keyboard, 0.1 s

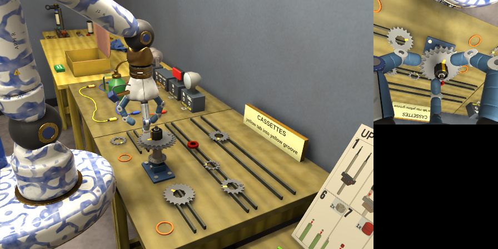R -115 409 772, 0 100 1, -27 -1 96, 50, tips 0 -33 134, 29 17 134, -29 17 134. Base. Camera 603, 1 46 89, 100 -2 0

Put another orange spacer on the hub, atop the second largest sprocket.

> d6 f10 s18
